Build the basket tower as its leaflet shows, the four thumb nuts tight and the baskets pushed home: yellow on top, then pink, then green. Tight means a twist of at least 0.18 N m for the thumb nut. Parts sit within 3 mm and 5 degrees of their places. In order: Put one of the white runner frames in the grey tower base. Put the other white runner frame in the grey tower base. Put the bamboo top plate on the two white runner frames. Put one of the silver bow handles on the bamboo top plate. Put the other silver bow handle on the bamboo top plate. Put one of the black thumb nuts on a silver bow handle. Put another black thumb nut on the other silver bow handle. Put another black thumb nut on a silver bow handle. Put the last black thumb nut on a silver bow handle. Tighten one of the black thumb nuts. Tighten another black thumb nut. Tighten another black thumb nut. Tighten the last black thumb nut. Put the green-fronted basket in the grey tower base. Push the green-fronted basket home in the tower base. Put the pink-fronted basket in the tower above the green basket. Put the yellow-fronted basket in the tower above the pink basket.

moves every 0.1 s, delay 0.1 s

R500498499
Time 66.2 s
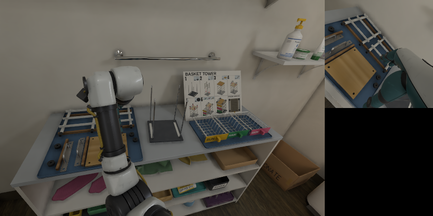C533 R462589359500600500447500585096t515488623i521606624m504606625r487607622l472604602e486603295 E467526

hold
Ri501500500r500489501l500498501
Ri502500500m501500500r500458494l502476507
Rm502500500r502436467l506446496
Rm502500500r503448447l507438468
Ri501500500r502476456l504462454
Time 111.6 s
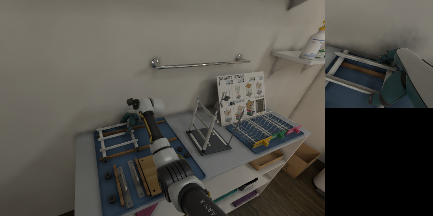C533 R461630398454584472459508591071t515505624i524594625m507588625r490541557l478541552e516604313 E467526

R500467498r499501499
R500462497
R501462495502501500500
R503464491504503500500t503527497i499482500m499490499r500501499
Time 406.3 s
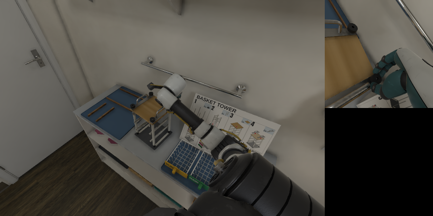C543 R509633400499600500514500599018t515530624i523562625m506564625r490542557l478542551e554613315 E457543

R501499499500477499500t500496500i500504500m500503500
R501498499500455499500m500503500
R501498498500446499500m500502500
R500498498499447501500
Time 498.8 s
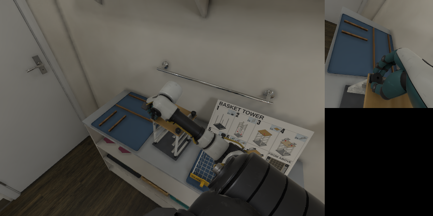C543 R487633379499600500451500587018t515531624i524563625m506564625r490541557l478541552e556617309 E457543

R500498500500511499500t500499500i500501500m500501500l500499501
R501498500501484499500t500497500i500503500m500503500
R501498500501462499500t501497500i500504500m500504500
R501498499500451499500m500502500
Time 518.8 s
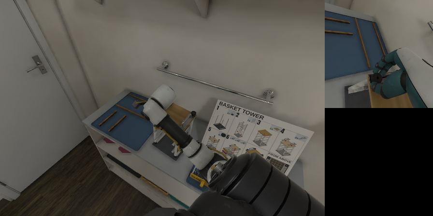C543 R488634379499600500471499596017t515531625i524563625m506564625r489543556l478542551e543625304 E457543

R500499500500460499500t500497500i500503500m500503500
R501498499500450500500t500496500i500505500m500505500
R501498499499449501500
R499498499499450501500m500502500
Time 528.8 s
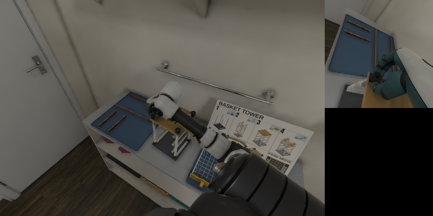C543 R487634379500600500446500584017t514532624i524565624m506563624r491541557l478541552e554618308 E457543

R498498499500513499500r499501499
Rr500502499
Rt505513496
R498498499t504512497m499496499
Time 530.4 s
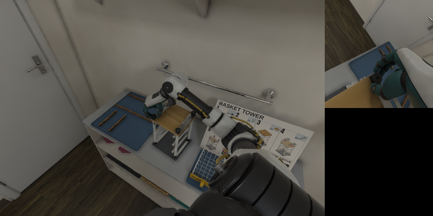C543 R487634379501600501400501500022t515529625i523566625m506565626r490540563l479539557e559604321 E457543

R498498499499480501500t500509497i500495499m500497498r500501498l500501498
Rt501514495i499492498m500495497r500500497l501500497
R500498498500501499500r500500497l501500497
R499498498500514499500t500514496i499494499m500494498r500500497l501501498
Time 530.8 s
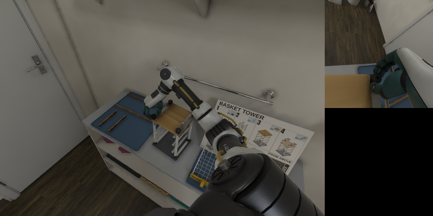C543 R487634379499600500406499465018t516530624i523565625m506563625r490540564l479539558e549604324 E457543

R499498498500534499500t500511497r500500497l501500498
R500498498501547500500t501511497i500496499m499495499r500500497l500500498
R500498498501549500500t501510497i500497499m499496499r500500497l500500498
R499498498500548501500t502511497i500496499l500500498
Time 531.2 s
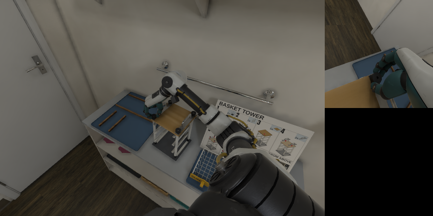C543 R487634379501600500400501503018t515530624i523564625m507562625r490540561l479539555e560604320 E457543

R498498499500550501500t503513497i499495499m500494498r500501497l500501498
R498498499501551500500t503514496i499494498m500493497l500501498
R498498499501553499500
R498498499500553499500m500494498
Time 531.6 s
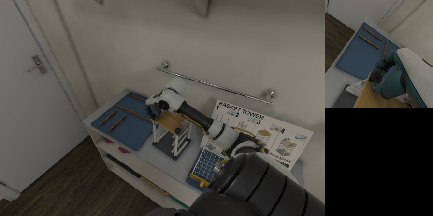C543 R487634379500600500425500566018t515530624i524564625m506562625r490541557l479540552e562610312 E457543

R498498499500540499500t501507498i500498499m500497499
R498498499500519499500t500499500i500501500m500501500l500500501
R499498500500492499500t501498500i500503500m500502500
R500498500500467499500t501496500i500505501m500504500
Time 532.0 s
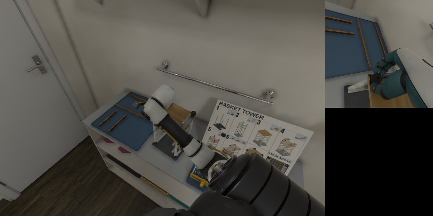C543 R488634379500600500470500595019t513529624i524564625m506563625r490541557l479541552e543624304 E457543

R501498499500453499500i500503501
R501499498500448500500i500501500
R499499499499448500500m500502500r500500503l501499502
R499498499499450501500t501500500r500499504l501498503
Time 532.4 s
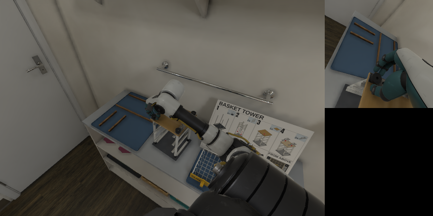C543 R487634379501600500424501565027t514526624i524568626m506567625r490541557l478541552e562611312 E457543

R498497500500451501500t501504500i500497500m500496500r500499509l501499507
R499498500500450501500t501505500i500496500
R498498499499449501500t500505500m500495500l500500504
R498498499499461501500t500501500i500501500m500499500l500500501
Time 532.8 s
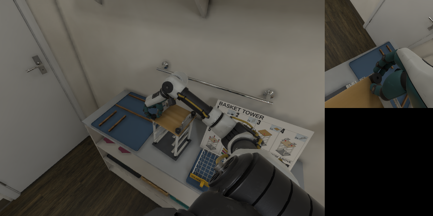C543 R487634379501600501400501500022t515528624i524565625m506565625r491540565l479539559e559604321 E457543

R499498499500480500500t500505499i500499500m500498499r500501499l500500499
Rt500511497i499496499m500496498r500500497l500500497
R500498498500501500500t501515495i499494498m500495497l501500497
R500498498500514500500t500509498i499496499m500497499r500500497
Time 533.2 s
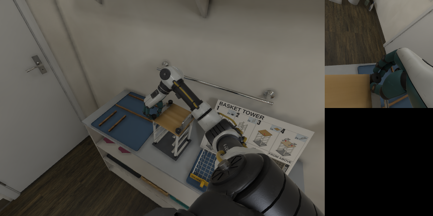C543 R487634379500600500406500465019t516529624i524564625m506563625r490540565l479539559e549605325 E457543

R500498498500533500500t501509498i500495499m500496499r500500497l501501497
R500498498500546500500
R499498498500549500500t502510498r500500497
R499498498500549500500t502511497m500494498r499500497l500500498
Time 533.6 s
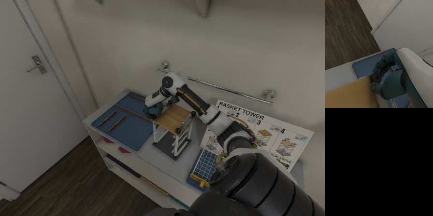C543 R488634379500600500400500503018t515530624i524564625m506563625r491540561l479540555e560603320 E457543

R498499498501549500500t503513496i499494498l500500498
R498499498501551500500t503514496m499493497r500501497l500500498
R498498499501552500500r500501498l500501498
R498498499500553500500
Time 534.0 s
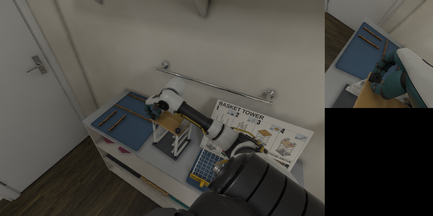C543 R487634379500600500425500566017t514530624i524563625m506562625r490540558l479540553e562611312 E457543

R498498499500540499500r499501499
R498498499500520499500
hold
Rt505514496m500494498r500502499l500501499
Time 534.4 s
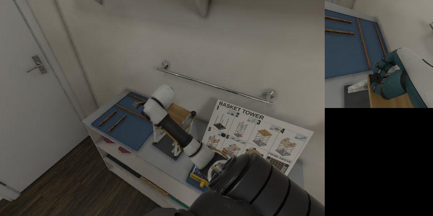C543 R488634379500600500470500595017t514530624i524563625m506562625r490541557l479541551e543624304 E457543

R499498499
Rt503510498i499496499m500496499r500501500
Rt500503500i500499500m500499500r500499500l500499501
R498498499500494500500t499499500i500501500m500501500
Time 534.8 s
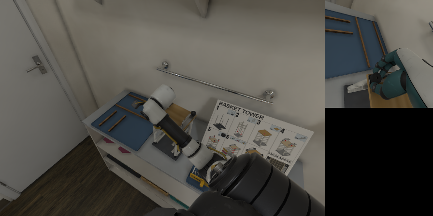C543 R487634379500600500471500596017t515530624i524563625m506562625r490543556l478542551e542625304 E457543

R498498499500477500500t499497500i500503500m500504500r500499500
R499499499500459499500t500497500i500504500
R501499499500450500500i500502500
R501499499500448500500m500502500r500500501
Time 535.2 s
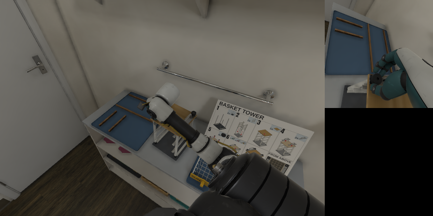C543 R487634379501600500444500583024t514527625i524566625m506565625r490541556l478541552e554618309 E457543

R500498499499448501500i500501500r500499502l501499504
R498497500499450501500m500502500r500499506l501499503
R498498500500452501500t501506499i500496500m501496500r500499509l501498507
R499498500500450501500
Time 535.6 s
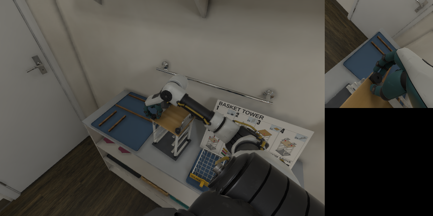C543 R487634379501600500403501525026t514526625i524568625m506567625r490540559l478540554e563604318 E457543

R499498499500453501500
R499498499500470501500i499500500m500500499
Rt499508498i499498499m500498499r500500498l500501499
R500498498t500514496i499496498m499496498r500500497l501500497
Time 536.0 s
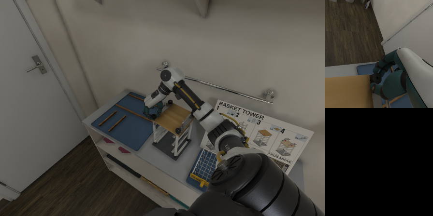C543 R487634379499600501406499467020t516528625i524564625m507564625r490540566l479539559e550604324 E457543

R500498498500505499500t500512497
R499498498500523499500t500510497i500496499m500497499r500500497l501501497
R499498499500541500500t501512497i499495499m500496499r500500497l501500497
R499498498500548500500t501510497i499496499m500497499
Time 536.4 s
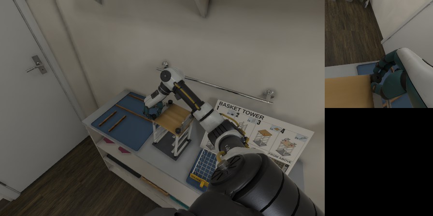C543 R487634379501600500402501478018t515530624i524564625m506563624r490540563l479539556e553604323 E457543

R499498498500549501500t501509498i499497499m500498499r500500497l500500498
R498498498500549500500m500497499l500500498
R498498499500550500500t502511497i499496499r500501497
R498498499501551500500t503513496i499494499m500495498l500501498
